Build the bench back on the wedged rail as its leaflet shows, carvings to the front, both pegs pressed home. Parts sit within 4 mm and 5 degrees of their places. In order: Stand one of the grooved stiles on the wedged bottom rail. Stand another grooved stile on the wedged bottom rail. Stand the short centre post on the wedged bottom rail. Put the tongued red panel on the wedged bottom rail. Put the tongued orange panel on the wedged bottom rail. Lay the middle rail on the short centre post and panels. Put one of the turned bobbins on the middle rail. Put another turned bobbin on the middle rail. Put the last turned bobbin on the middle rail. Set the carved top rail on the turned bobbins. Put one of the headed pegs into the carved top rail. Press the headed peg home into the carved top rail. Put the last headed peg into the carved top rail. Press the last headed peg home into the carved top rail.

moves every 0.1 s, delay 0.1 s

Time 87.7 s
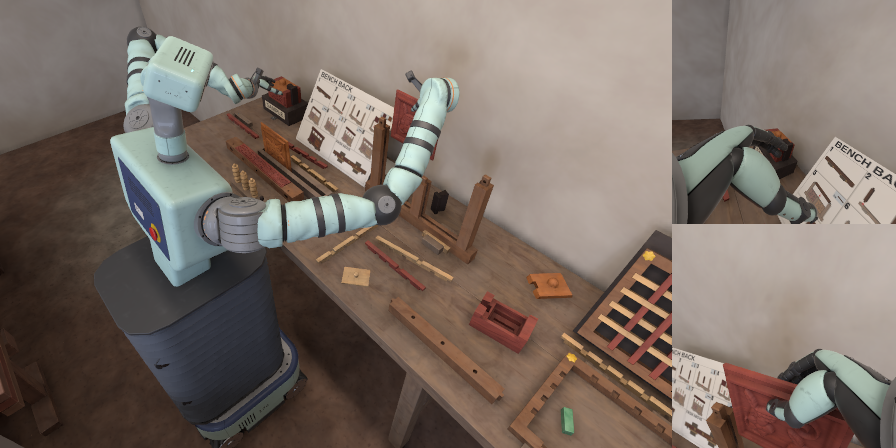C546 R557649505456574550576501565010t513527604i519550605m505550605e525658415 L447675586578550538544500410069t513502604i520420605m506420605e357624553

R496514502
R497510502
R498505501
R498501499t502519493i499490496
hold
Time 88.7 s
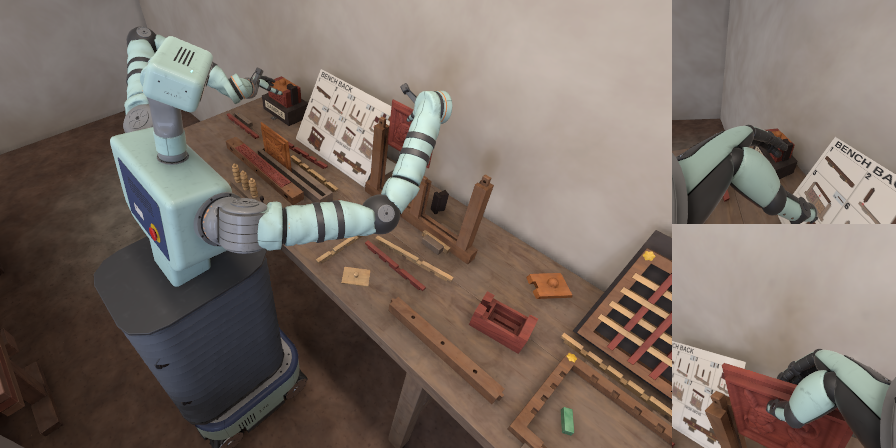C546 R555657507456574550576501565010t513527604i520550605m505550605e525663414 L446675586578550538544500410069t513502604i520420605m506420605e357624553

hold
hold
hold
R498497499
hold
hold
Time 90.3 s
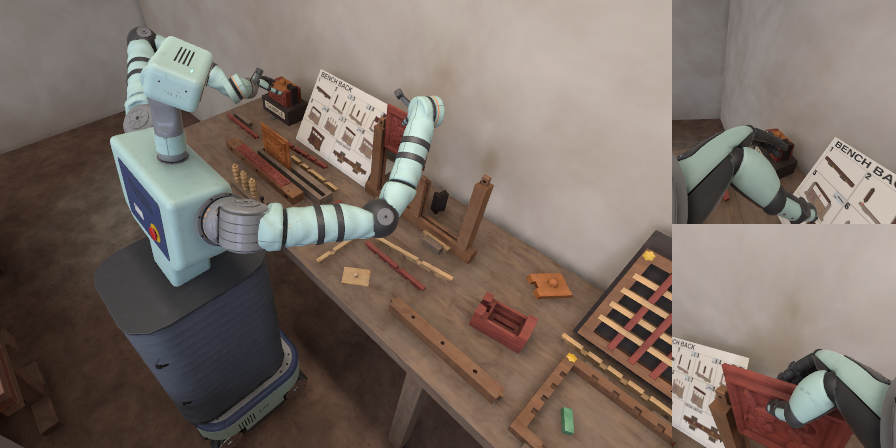C546 R552662510456575550576500565010t513527604i520549605m505550605e525666414 L446675586578550538544500410069t513502604i520420605m506420605e357624553

R497502501
R497504501
R497505501
R498507500
R499508499
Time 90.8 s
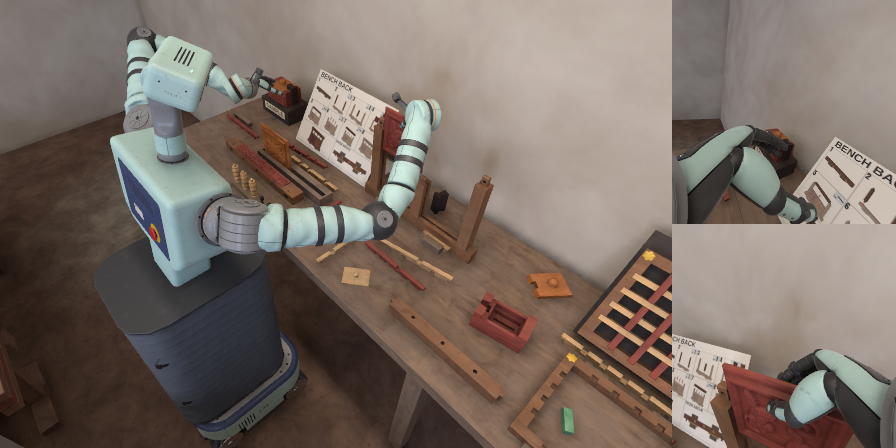C546 R551665511456575550576500565010t513527604i520549605m505550605e524668414 L446675586578550538544500410069t513502604i520420605m506420605e357624553

R499505499
R499502499
R499501499
hold
hold
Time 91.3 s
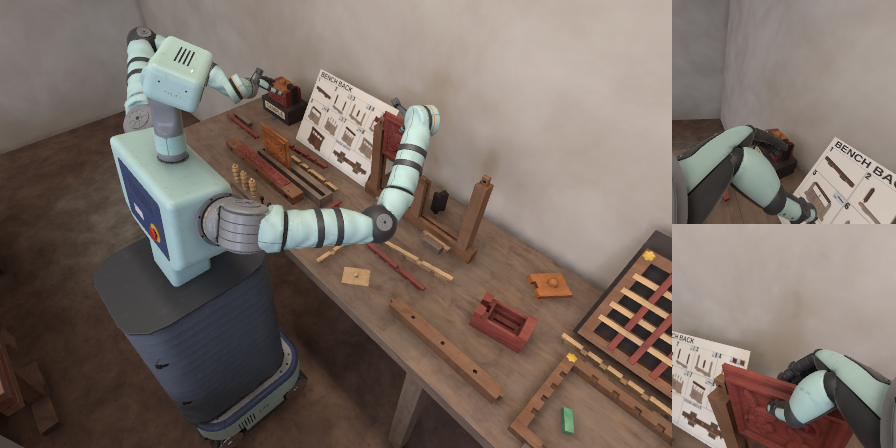C546 R551669511456575550576500565010t513527604i520549605m505550605e524671414 L446675586578550538544500410069t513502604i520420605m506420605e357624553

hold
R499499498
R499500498
R500502499
R500505499
R499506499499501500500
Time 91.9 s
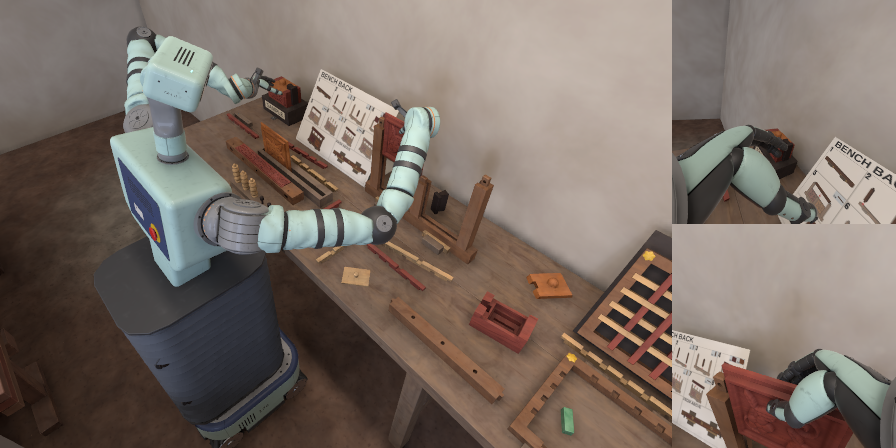C546 R552670511456574550576500565010t513527604i520549605m505550605e524671414 L446675586578550538544500410069t513502604i520420605m506420605e357624553

R499505499
R499503498
R499501498
R499500499
hold
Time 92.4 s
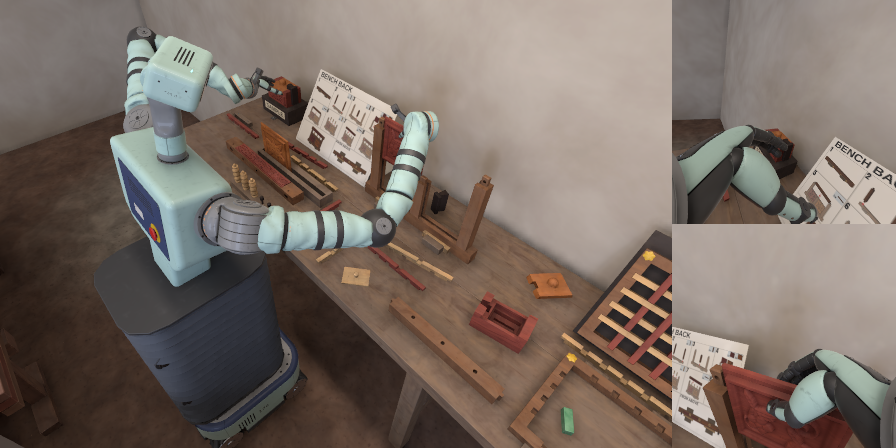C546 R552673511457575550576501565010t513527604i520549605m505550605e524673413 L446675586578550538544500410069t513502604i520420605m506420605e357624553

hold
hold
R499501499
R499507498
R499515498
R499522499
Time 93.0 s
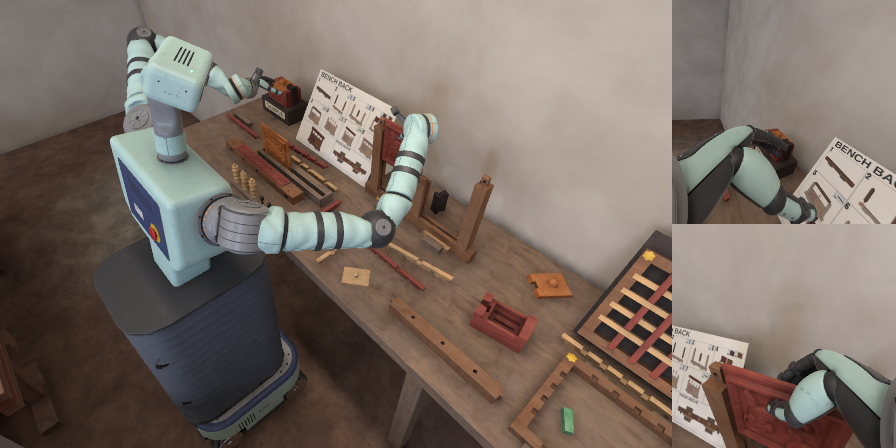C546 R552676511456575550576501565010t513527604i520549605m505550605e523674413 L446675586578550538544500410069t513502604i520420605m506420605e357624553

R499526499
R499528499
R499528499
R499528498
R499528498
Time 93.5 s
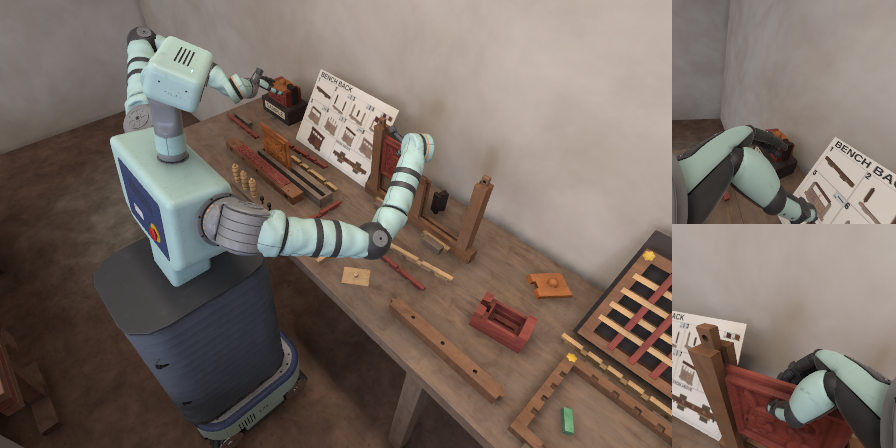C546 R552691511457575550576501565010t513527604i520549605m505550605e521683411 L447675586578550538544500410069t513502604i520420605m506420605e357624553

R500526499
R499522499
R499517499
R499511499
R499507498
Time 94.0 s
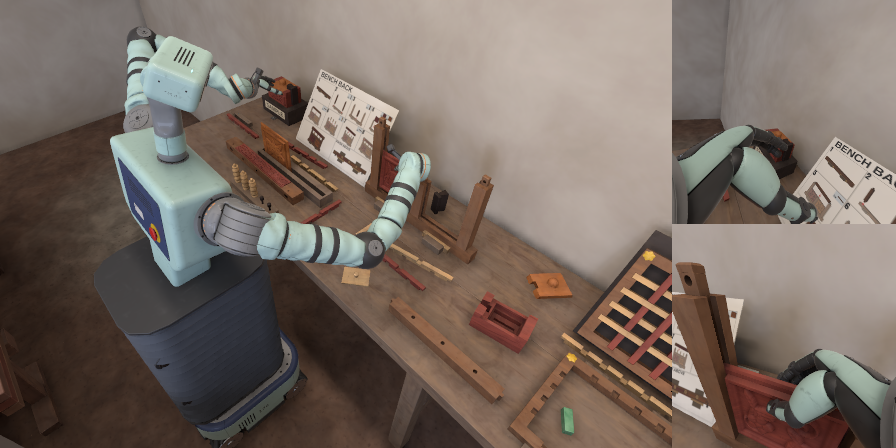C546 R552705511456575550576501565010t513527604i520549605m505550605e518690410 L446675586578550538544500410069t513502604i520420605m506420605e357624553

R499503499
R499501499
hold
R499500499499500500500
hold
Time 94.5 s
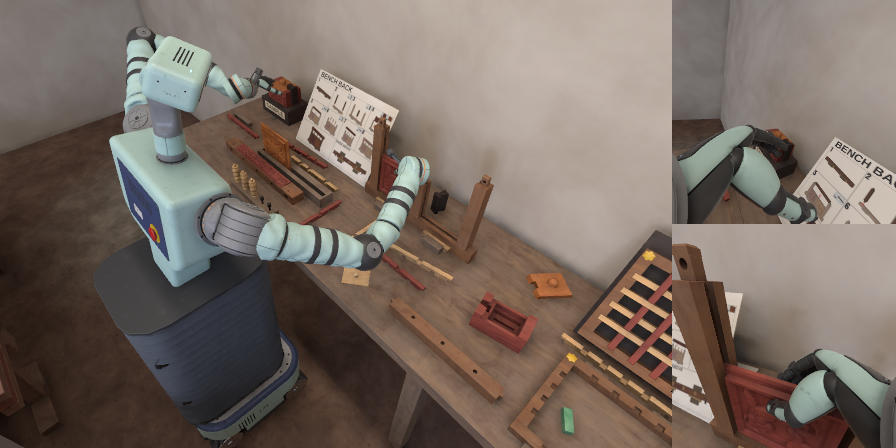C546 R552708510457575550576501565010t513527604i520549605m505550605e517691410 L446675586578550538544500410069t513502604i520420605m506420605e357623554

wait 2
R499501500t502515496i499493498m499492497
Rt501505499i500498499m500497499
Rt500499500i500501500m500501500
Ri500501500m500501500
Rt500499500i500502500m500502500
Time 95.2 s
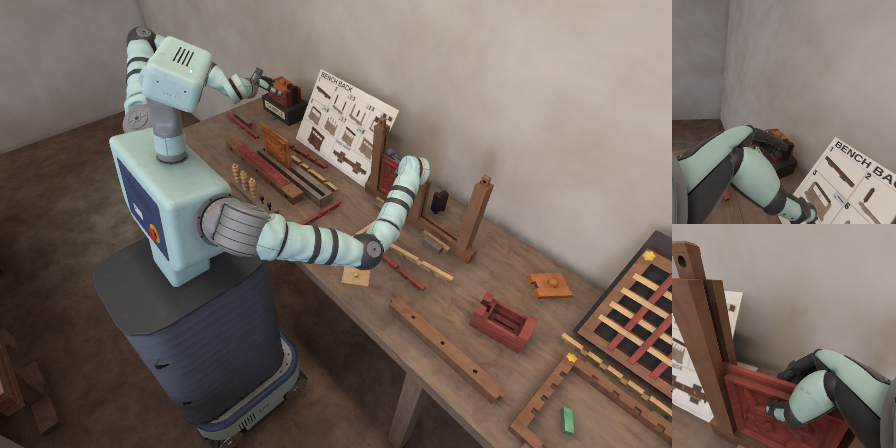C546 R552708511457575550576501565013t513525604i520551605m506551605e518691410 L446675586578550538544500410069t513502604i520420605m506420605e357624554

Rt500498500i500502500m500502500
Rt500495500i500506500m500506500
Rt500495500i500506500m500506500
Rt500497500
hold
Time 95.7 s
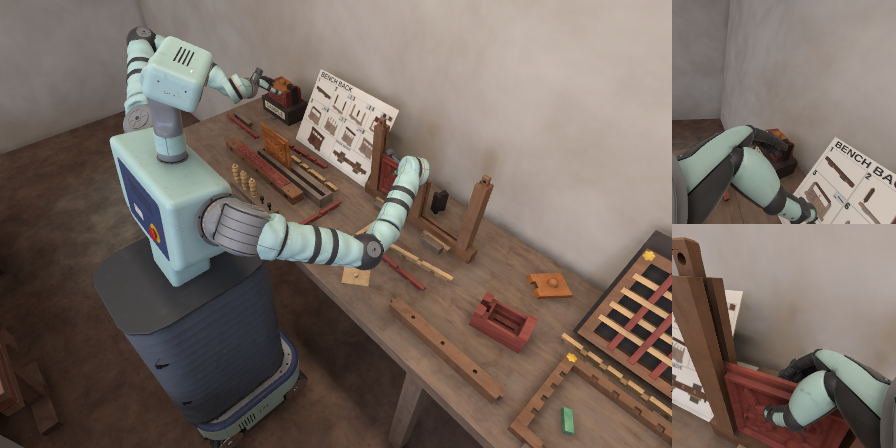C546 R552709511457575549576502565024t513520604i520557605m505557605e517691410 L446675586578550538544500410069t513502604i520420605m506420605e357624553

Ri500501500
R500495498
R501490497
R501484496
R502480494
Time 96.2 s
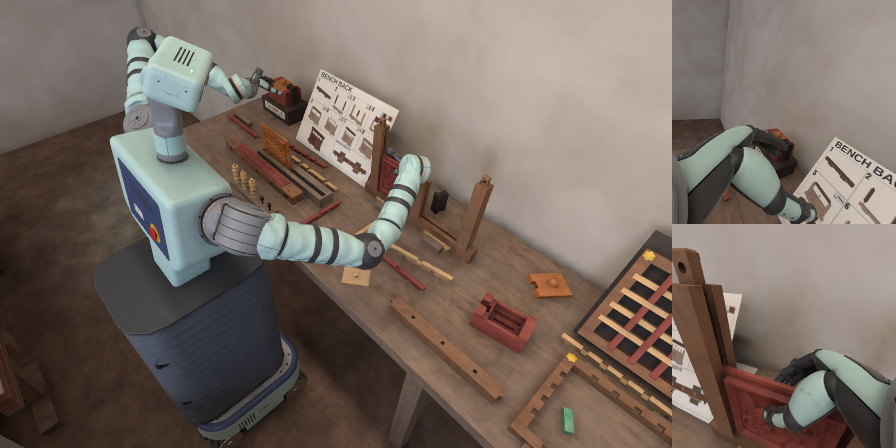C546 R552706510457575549576502565026t513520604i520558605m505558605e518690410 L446675586578550538544500410069t513502604i520420605m506420605e357624554

R504477493
R503476494t500497500i500504500m500504500
R501476494499500499500t500494500i500506500m500506500
R496480495496500497500
R485487498491499492500m500503500
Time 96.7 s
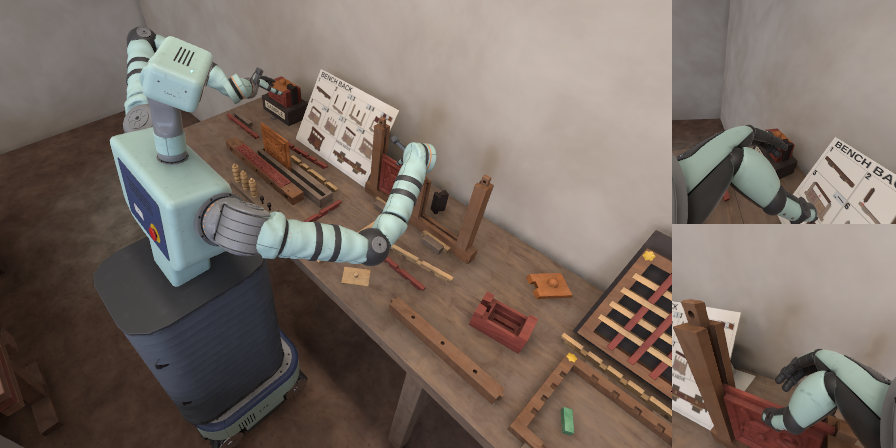C546 R554694507458577548576501565034t513516604i520563605m506563605e521685408 L446675586578550538544500410069t513502604i520420605m506420605e357624554

R474494501485499487500
R464500503480499483500
R459503504478499481500e501487518
R457505504477499481500e499487526
R457506504476499481500
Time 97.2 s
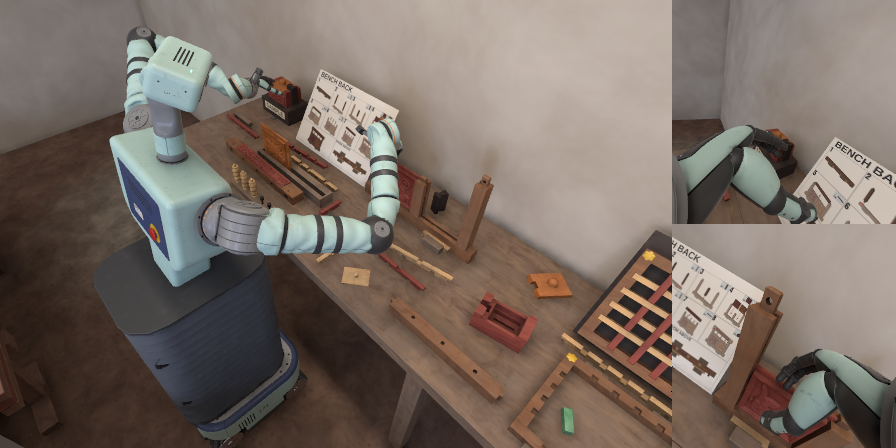C546 R537695507484597519576500565038t513514604i520564605m506564605e523677412 L446675586578550538544500410069t513502604i520420605m506420605e357623554

R457507505476498481500
R457507505476498481500
R458507504477499481500
R461506504479499482500
R471504503484499487500
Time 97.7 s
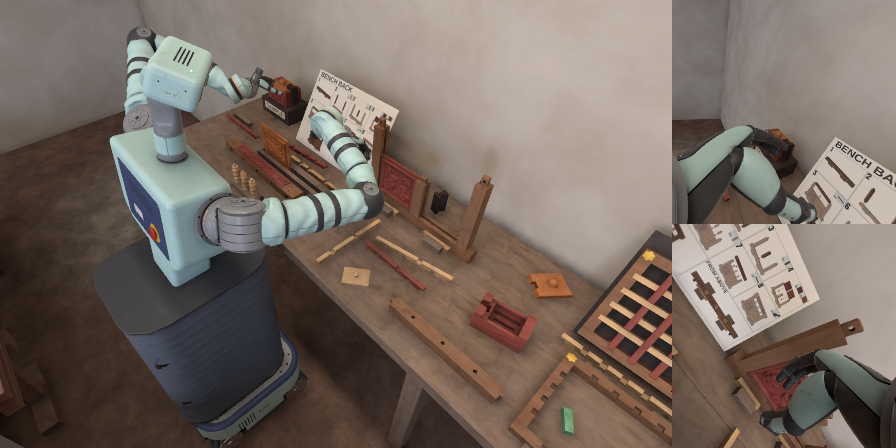C546 R516700508521595477575500567038t513514604i520564605m506564605e518669432 L446675586578550538544500410069t513502604i520420605m506420605e357624553

R482502501490499492500
R492500499495500496500
hold
hold
hold
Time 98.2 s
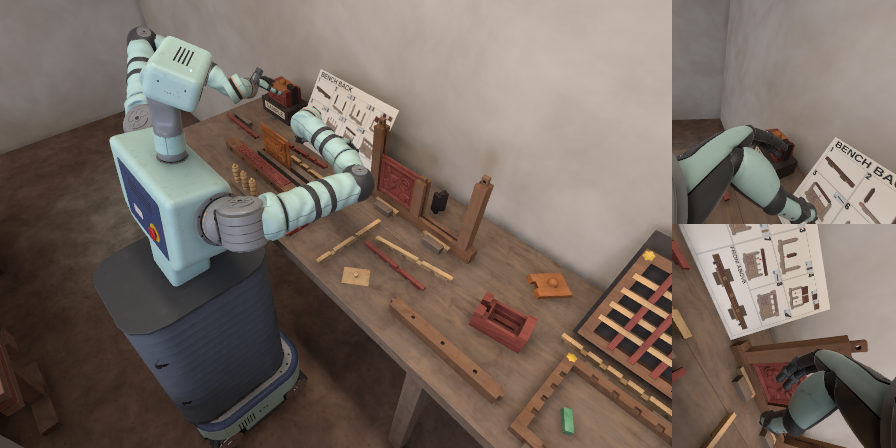C546 R509701509532588465574500567038t513514604i520564605m506564605e513664442 L446675586578550538544500410069t513502604i520420605m506420605e357623554

B500501500
B499505500
B498514500
B498524500
B497533500
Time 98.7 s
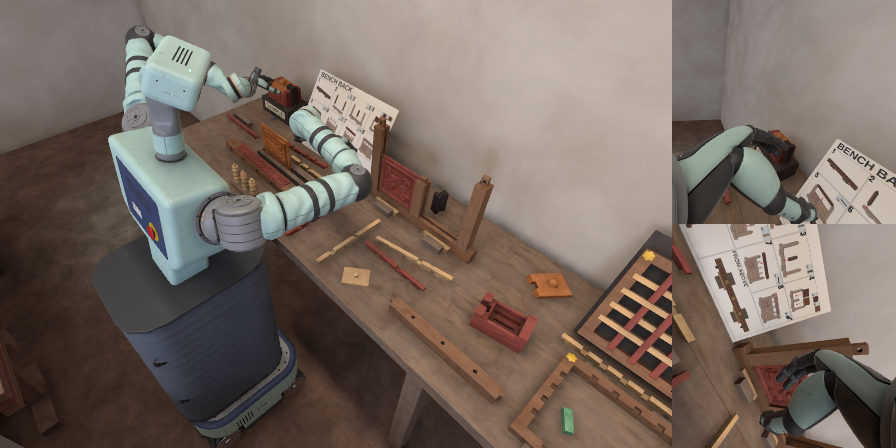C546 R507701511532588465574500567038t513514604i520564605m506564605e511664444 L444675588577550539544500410069t513502604i520420605m506420605e355624555

B495541500
B495548500
B494555500
B493560500
B493563500
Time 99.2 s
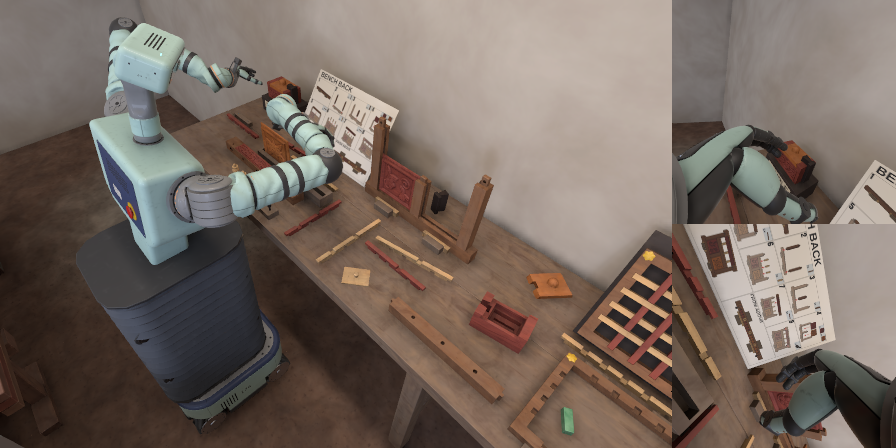C546 R487701529532588465574500567038t513514604i520564605m506564605e493664460 L424675606578550538544500410069t513502604i520420605m506420605e337624572

B493565500
B493566500
B493566500
B493563500
B493559500
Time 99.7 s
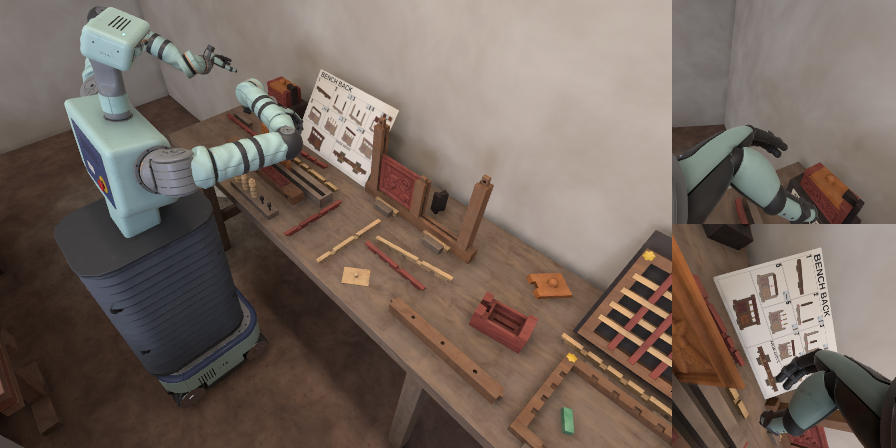C546 R459701554532588465574500567038t513514604i520564605m506564605e466664485 L396675631578550538544500410069t513502604i520420605m506420605e310624596

B494554500
B495548500
B496540500
B497531500
B497522500
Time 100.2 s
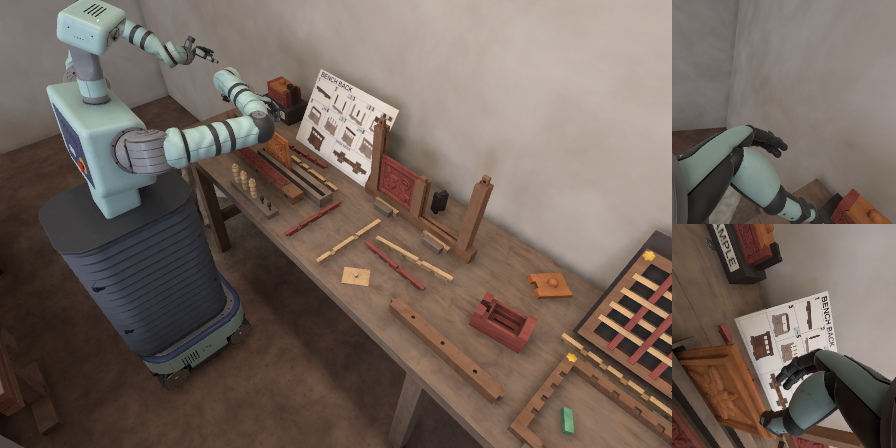C546 R439701572532588465574500567038t513514604i520564605m506564605e445664504 L376675649578550538544500410069t513502604i520420605m506420605e289623616

B498513500
R500498496
hold
hold
hold
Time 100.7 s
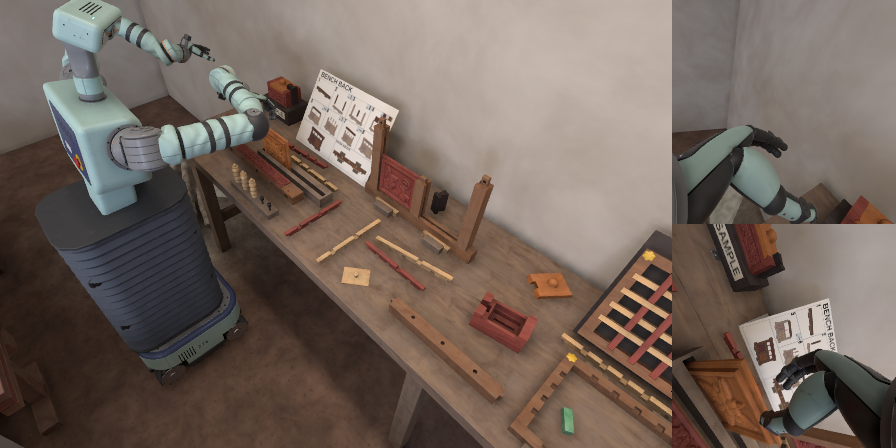C546 R436701575532588465574500567038t513514604i520564605m506564605e440664508 L373675652578550538544500410069t513502604i520420605m506420605e284623620

hold
hold
hold
hold
R501502497
